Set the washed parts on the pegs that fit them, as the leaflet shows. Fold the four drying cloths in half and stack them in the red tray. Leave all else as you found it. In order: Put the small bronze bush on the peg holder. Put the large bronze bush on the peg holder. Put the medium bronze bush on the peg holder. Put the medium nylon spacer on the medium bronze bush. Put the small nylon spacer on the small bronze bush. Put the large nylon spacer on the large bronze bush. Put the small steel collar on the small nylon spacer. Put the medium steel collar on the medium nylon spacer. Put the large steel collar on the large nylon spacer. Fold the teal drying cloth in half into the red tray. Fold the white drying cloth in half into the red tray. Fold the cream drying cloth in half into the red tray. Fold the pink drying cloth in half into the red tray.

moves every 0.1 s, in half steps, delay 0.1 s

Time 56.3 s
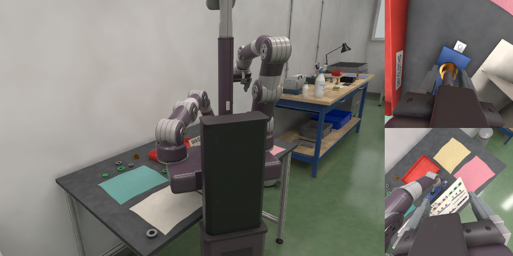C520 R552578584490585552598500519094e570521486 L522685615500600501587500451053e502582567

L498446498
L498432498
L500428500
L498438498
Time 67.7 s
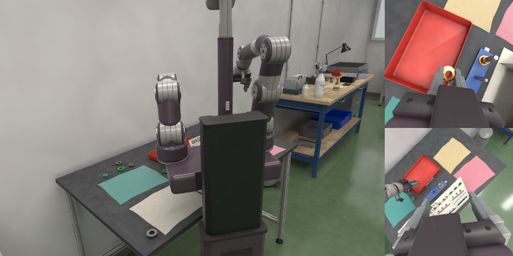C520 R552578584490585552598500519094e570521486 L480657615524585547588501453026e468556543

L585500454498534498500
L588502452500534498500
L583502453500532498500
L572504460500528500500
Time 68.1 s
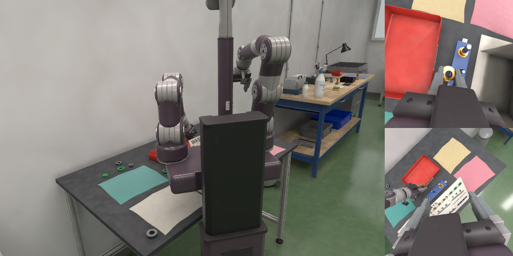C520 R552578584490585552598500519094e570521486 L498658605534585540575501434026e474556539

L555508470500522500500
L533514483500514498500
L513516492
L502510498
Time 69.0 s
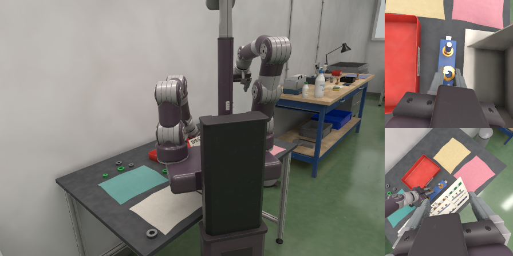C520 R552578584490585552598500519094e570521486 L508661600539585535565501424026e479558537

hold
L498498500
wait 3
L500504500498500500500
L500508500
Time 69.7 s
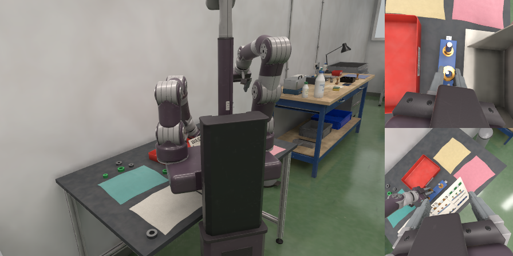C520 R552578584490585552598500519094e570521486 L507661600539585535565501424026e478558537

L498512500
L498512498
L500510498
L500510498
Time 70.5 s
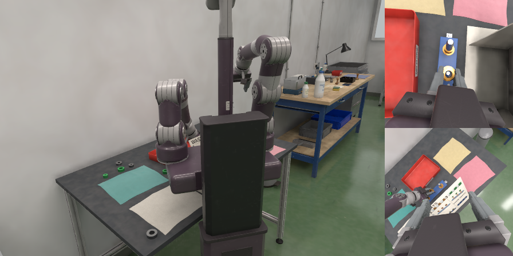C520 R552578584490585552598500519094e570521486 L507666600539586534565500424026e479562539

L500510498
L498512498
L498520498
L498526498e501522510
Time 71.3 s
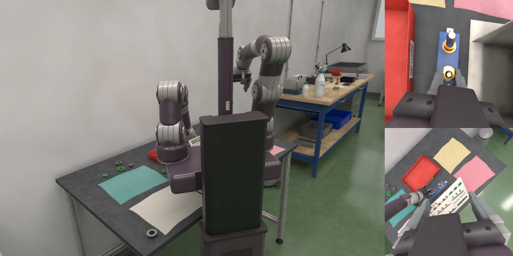C520 R552578584490585552598500519094e570521486 L508676600539586534565500424026e479569542

L498522498
L498520498
L498518498
L500516498
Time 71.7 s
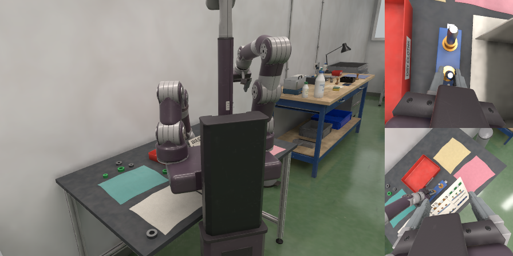C520 R552578584490585552598500519094e570521486 L507681600539586534565500424026e479574542

L500514498
L498512498
L498506498
hold
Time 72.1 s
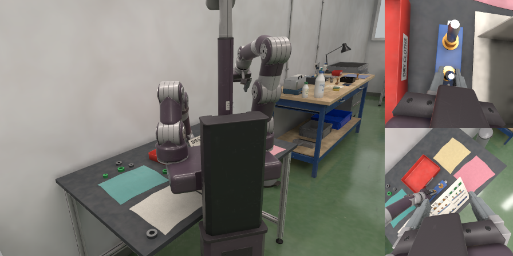C520 R552578584490585552598500519094e570521486 L507684600539586534565500424026e479577543

hold
L500500498500500500527
hold
hold
hold
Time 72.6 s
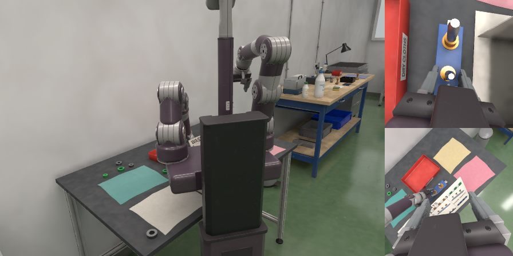C520 R552578584490585552598500519094e570521486 L507684600539586534565500424053e479578543

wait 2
L498496498
L498488498
L500476500
L500456500
L500440500
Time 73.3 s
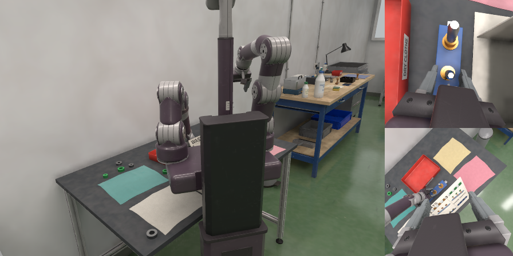C520 R552578584490585552598500519094e570521486 L507682600539586534565500424053e479576542

L500432500
L500434498
L500448498
L500466500
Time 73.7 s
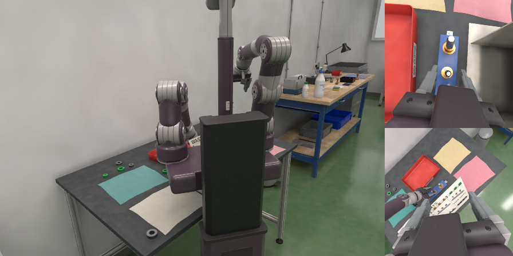C520 R552578584490585552598500519094e570521486 L507669600539585534565500424053e479565540

L500482500
hold
hold
hold
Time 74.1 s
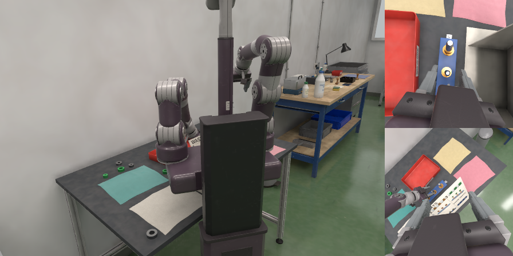C520 R552578584490585552598500519094e570521486 L507665600539586534565500424053e479561539

L490498497498498502500
L479496493495496505500
L459494488495492509500
L444494482492488513500
L429494476488484514500
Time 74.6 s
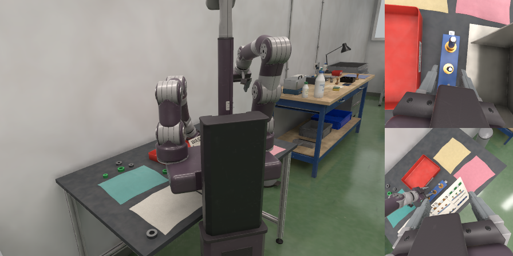C520 R552578584490585552598500519094e570521486 L503664599535588533568500426053e478558539

L419498472483480518500
L413502471481480518500
L413504471481480518500
L413508471480480515500
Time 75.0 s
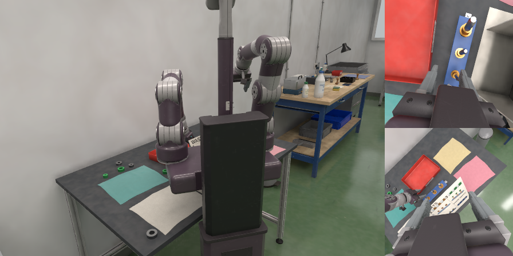C520 R552578584490585552598500519094e570521486 L487664594522594527576501435053e473551542

Re500500502 L415512470480480515500e471480546
L415518474480480515500
L415522476478480515500
L417524472478480513500
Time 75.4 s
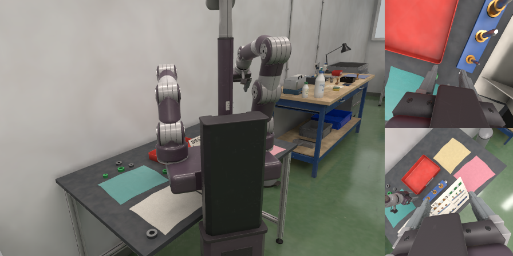C520 R552578584490585552598500519094e570521486 L470666589509598516584501446053e467547549

L424528465480482513500
L446538470486486510500
L468544481491492507500
L487540490
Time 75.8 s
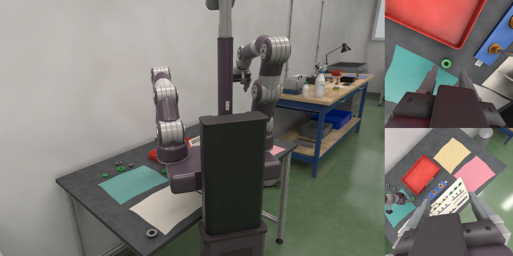C520 R552578584490585552598500519094e570521486 L455672583501600503590501457053e460551554

L497526495
L500512498
hold
hold
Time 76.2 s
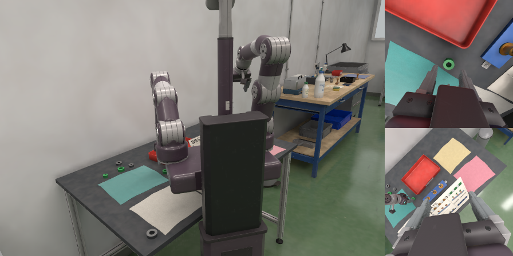C520 R552578584490585552598500519094e570521486 L453678582499600501591501458053e459556557

hold
L500502498
L500508500
L500518500
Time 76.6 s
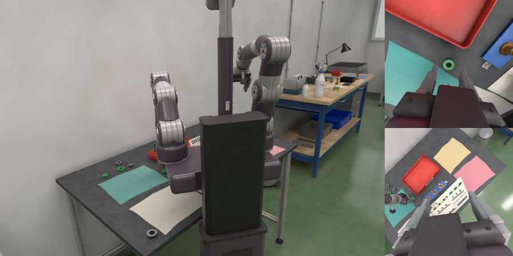C520 R552578584490585552598500519094e570521486 L453679582499600501591501458053e459556558

L500526498500498498500
L500532498
L498536498
L500534498
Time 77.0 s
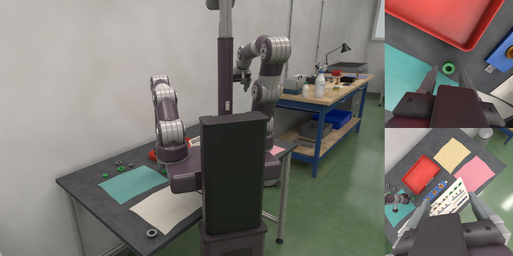C520 R552578584490585552598500519094e570521486 L453685582500600501591500459053e458561560

L500530498
L500520500
L500512498
hold
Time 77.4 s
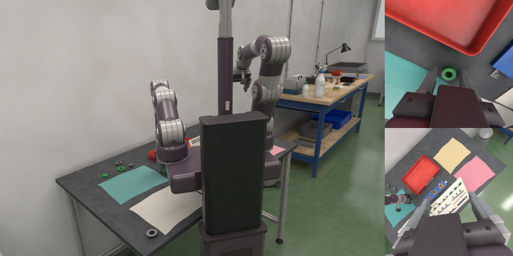C520 R552578584490585552598500519094e570521486 L453691582500600501591500459053e457567562

hold
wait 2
L500498500500500500495
hold
L500498498500500500495
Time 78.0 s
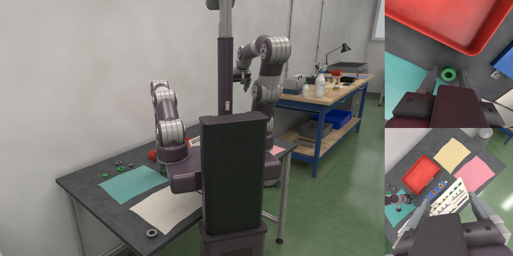C520 R552578584490585552598500519094e570521486 L453691582500600501591501459050e457567563

L500500498500500500495
L500500498500500500495
L500498498500500500495
L500498498500500500495
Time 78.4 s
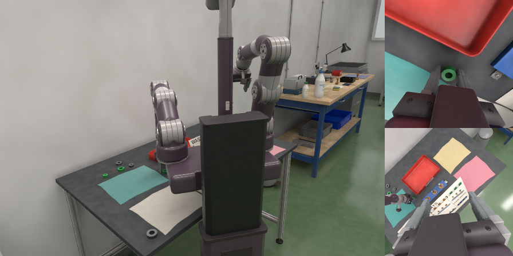C520 R552578584490585552598500519094e570521486 L453691582500600501591500459040e457567563

L500498498500500500495
L500498498500500500495
L500498498500500500495
hold
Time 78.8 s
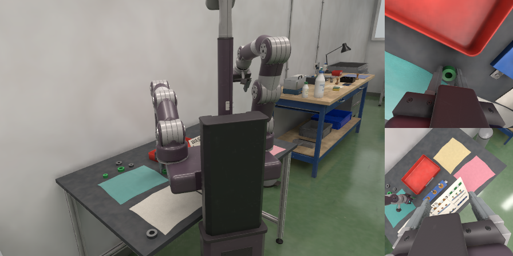C520 R552578584490585552598500519094e570521486 L453691582500600500591500459031e457567563

hold
L500498498500500500495
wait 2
L502490500502500500504
L502478500
L500460498500500500500
L500442498
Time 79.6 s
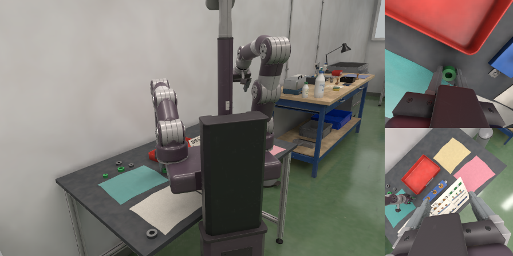C520 R552578584490585552598500519094e570521486 L453688582500600501591501459031e457565562

L502426500
L508420501
L525426508
L547438513500502500500
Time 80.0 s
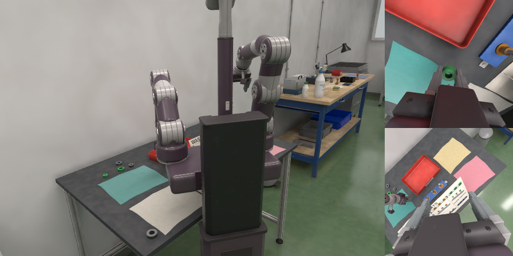C520 R552578584490585552598500519094e570521486 L454673582500600501591501459031e459554556

L566452520500504500500
L574464523498504500500
L579472526498504500500
L581478526500504498500
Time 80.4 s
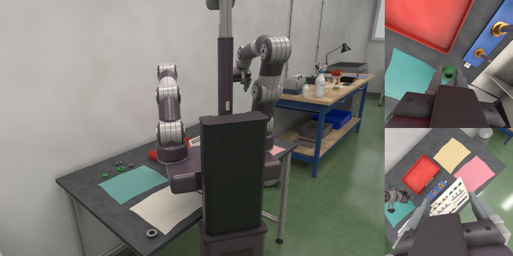C520 R552578584490585552598500519094e570521486 L467664587499600501590501457031e468547552

L581482526500504498500
L581486526500504498500
L581490526500506498500
L583496524
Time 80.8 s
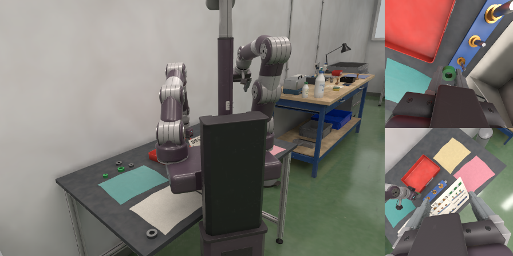C520 R552578584490585552598500519094e570521486 L484661592499600501589501454031e478546553

L583502524502504500500
L581508524502504500500
L572514520500504498500
L558520518
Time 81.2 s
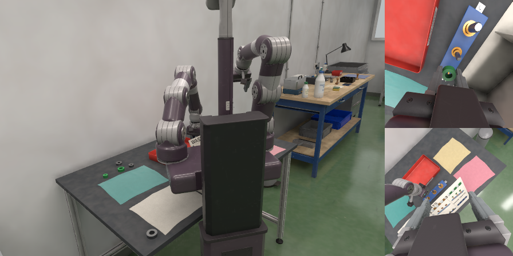C520 R552578584490585552598500519094e570521486 L501661598499600501588502452031e488550554

L535522511
L512520504
L500512498
hold
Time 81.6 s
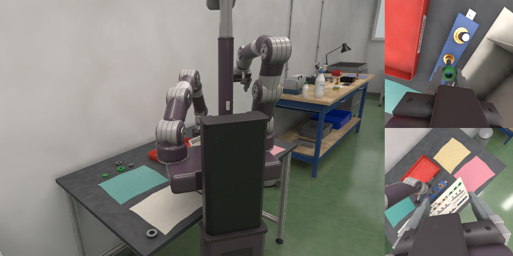C520 R552578584490585552598500519094e570521486 L507666600500600501587501451031e493555557

hold
hold
L500502498
L500506498
L498508498
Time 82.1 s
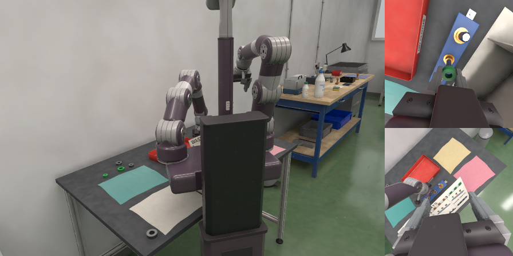C520 R552578584490585552598500519094e570521486 L507666600500600501587501451031e493556557

L498508498
L498506498
L498506498
L498506498
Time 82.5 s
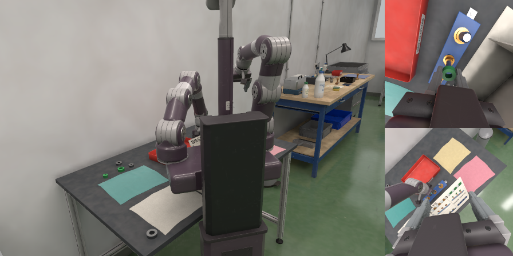C520 R552578584490585552598500519094e570521486 L507668600500600501587501451031e493557558

L500508498
L500508498
L498510498
L498512498
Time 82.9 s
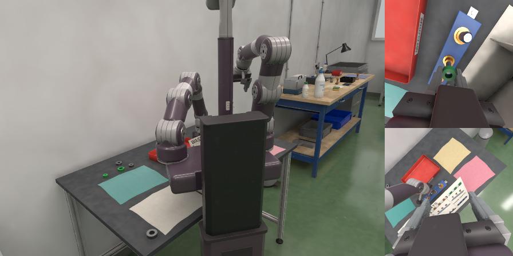C520 R552578584490585552598500519094e570521486 L507670600500600501587501451031e494558559

L498514498
L500520498
L500528498
L500530498
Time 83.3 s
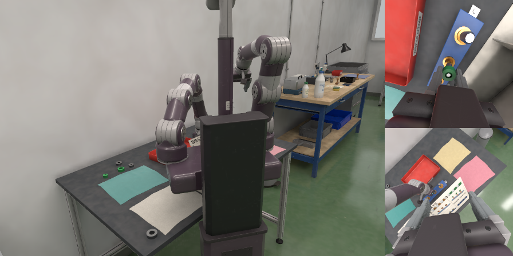C520 R552578584490585552598500519094e570521486 L507673600500600501587501451031e494561560

L498528498
L498522498
L500518498
L500510498
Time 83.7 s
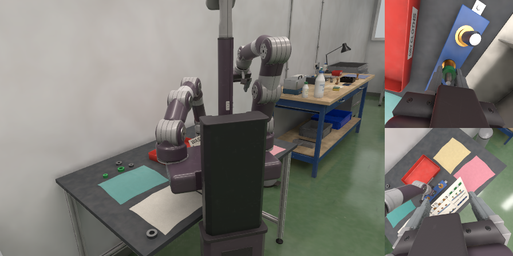C520 R552578584490585552598500519094e570521486 L507680600500600500587501451031e494565562

hold
hold
L498500498500502500522
hold
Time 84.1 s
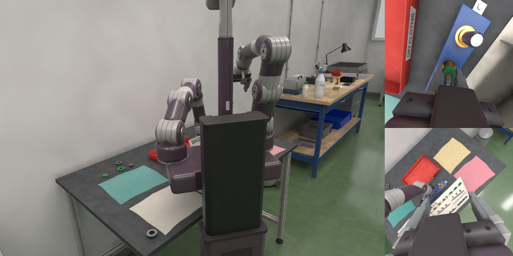C520 R552578584490585552598500519094e570521486 L507681600500600501587501451031e495566562

L498498498500500500500
L500498498
hold
hold
L498494498
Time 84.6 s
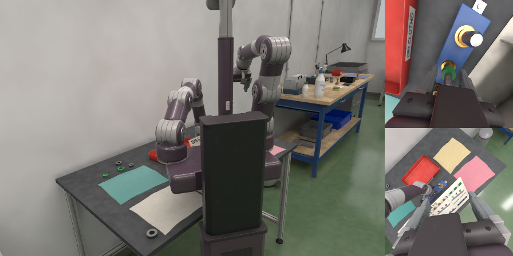C520 R552578584490585552598500519094e570521486 L507681600500600501587501451053e495567562

L498486498
L498472498
L500458500
L500448500
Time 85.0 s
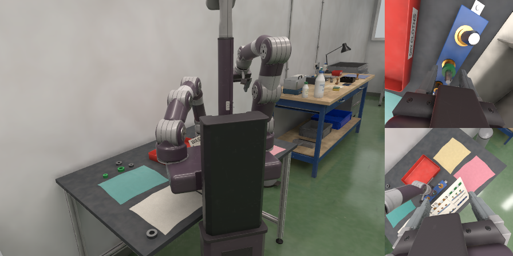C520 R552578584490585552598500519094e570521486 L507677599500600501587501451053e494564561

L500446498
L498454498
L498466498
L498480498
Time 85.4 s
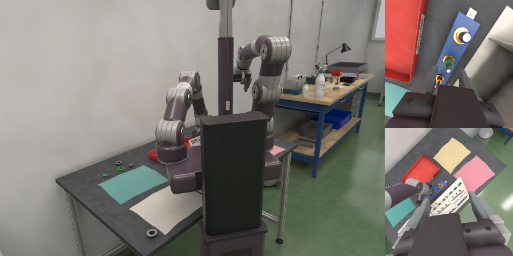C520 R552578584490585552598500519094e570521486 L507667600500600501587501451053e493557558

hold
hold
hold
L490498497500498500496
L479496495500494500500
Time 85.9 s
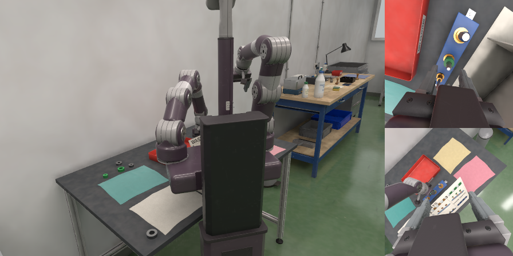C520 R552578584490585552598500519094e570521486 L507666599500600501587501451053e493556557

L457494492500490500500
L437494489500484500500
L421494485500480500500
L411492483500478500500
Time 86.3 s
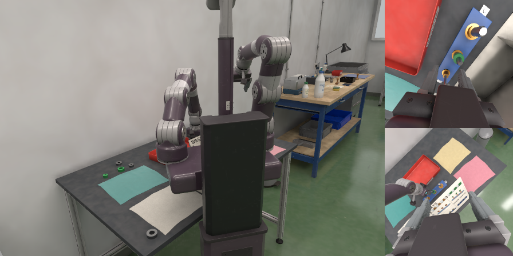C520 R552578584490585552598500519094e570521486 L497665598500600501591500459049e488553557

L408492483500476500500
L408494483500476502500
L407496485500476502500
L407496485500476502500
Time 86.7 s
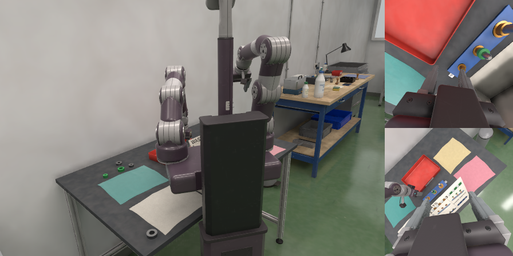C520 R552578584490585552598500519094e570521486 L478664595500600501597500475049e477550555

L408496483500478502500
L408496483500478502500
L408498483500476500500
L408498483500476500500
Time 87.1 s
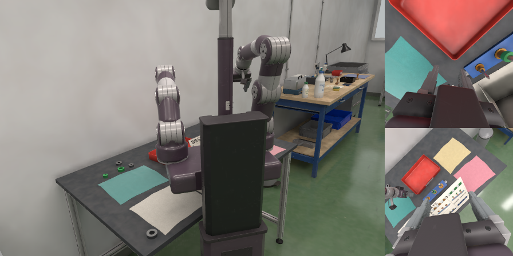C520 R552578584490585552598500519094e570521486 L459664592500600501600500491049e465549554

L407498485500476502500
L407500485500476502500
L407502485500476502500
L407502485500476502500
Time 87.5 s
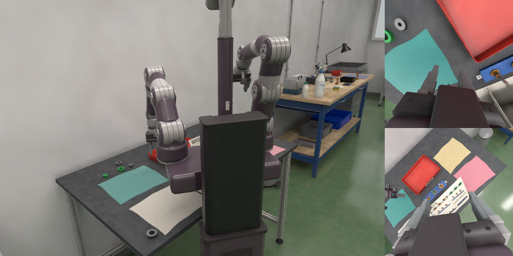C520 R552578584490585552598500519094e570521486 L439664588500600501600500508049e454549552

L408502483500476502500
L408502483500476502500
L408504483500478502500
L407506485500478502500
